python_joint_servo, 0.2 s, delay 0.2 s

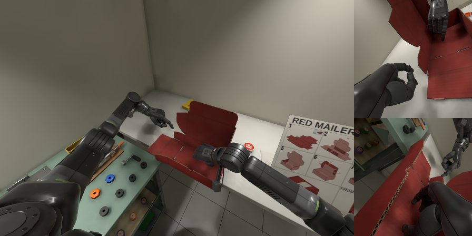R joints 56 21 -72 102 44 -59 -12, 451 58 838, 35 -5 -94, 16 99 1, 30, tips 14 15 124, 15 76 125, 6 43 74, -10 40 66, -22 39 59. L joints 57 36 -27 42 95 -89 -82, 563 324 859, 0 -28 -96, -29 92 -26, 0, tips 32 -78 94, 29 -110 121, 6 -40 64, -10 -37 59, -22 -37 54. Torso joints 291. Base. Head 22 38. Camera 91 34 1391, 71 30 -64, 38 -93 -1
right.servo_j([0.969, 0.363, -1.259, 1.779, 0.764, -1.027, -0.210])
right.gripper.move(0.030)
right.move_thumb(0.014, 0.015, 0.124)
right.move_index(0.015, 0.076, 0.125)
right.move_middle(0.006, 0.043, 0.074)
right.move_ring(-0.010, 0.040, 0.066)
right.move_little(-0.022, 0.039, 0.059)
left.servo_j([0.989, 0.624, -0.477, 0.729, 1.656, -1.560, -1.425])
left.gripper.move(0.000)
left.move_thumb(0.032, -0.078, 0.094)
left.move_index(0.029, -0.110, 0.121)
left.move_middle(0.006, -0.040, 0.064)
left.move_ring(-0.010, -0.037, 0.059)
left.move_little(-0.022, -0.037, 0.054)
torso.move(0.291)
base.move(0.000, 0.000, 0.000)
head.move(0.386, 0.661)

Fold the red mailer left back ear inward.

right.servo_j([0.956, 0.364, -1.267, 1.759, 0.761, -1.007, -0.222])
right.gripper.move(0.029)
right.move_thumb(0.016, 0.017, 0.124)
right.move_index(0.015, 0.078, 0.125)
right.move_middle(0.006, 0.044, 0.074)
right.move_ring(-0.010, 0.041, 0.065)
right.move_little(-0.021, 0.039, 0.058)
left.servo_j([1.023, 0.594, -0.487, 0.651, 1.642, -1.560, -1.453])
